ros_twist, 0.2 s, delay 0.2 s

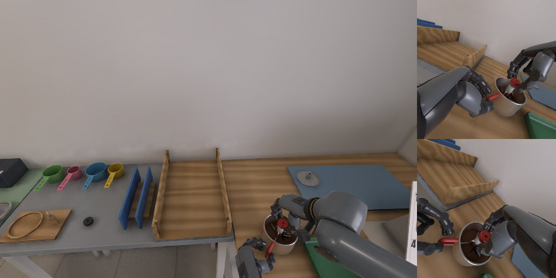R 489 -187 92, 0 0 -100, 89 45 0, 33, tips 16 22 124, 26 71 124, 6 71 125, -13 41 66. L 420 -133 46, 54 -67 -50, -78 -63 0, 18, tips 17 -29 123, 25 -64 125, 6 -64 124, -13 -40 66. Base. Camera 137 9 649, 81 8 -59, 10 -99 0

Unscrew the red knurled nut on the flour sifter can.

right_twist: {linear: {x: 0.005, y: 0.002, z: 0.002}, angular: {x: -0.01, y: -0.01, z: -1.73}}
right_gripper: {position: 0.033}
right_thumb: {thumb_x: 0.000, thumb_y: 0.000, thumb_z: 0.000}
right_index: {index_x: 0.000, index_y: 0.000, index_z: 0.000}
right_middle: {middle_x: 0.000, middle_y: 0.000, middle_z: 0.000}
right_ring: {ring_x: 0.000, ring_y: 0.000, ring_z: 0.000}
left_twist: {linear: {x: 0.000, y: 0.000, z: 0.000}, angular: {x: 0.00, y: 0.00, z: 0.00}}
left_gripper: {position: 0.018}
left_thumb: {thumb_x: 0.000, thumb_y: 0.000, thumb_z: 0.000}
left_index: {index_x: 0.000, index_y: 0.000, index_z: 0.000}
left_middle: {middle_x: 0.000, middle_y: 0.000, middle_z: 0.000}
left_ring: {ring_x: 0.000, ring_y: 0.000, ring_z: 0.000}
cmd_vel: {linear: {x: 0.000, y: 0.000}, angular: {z: 0.00}}
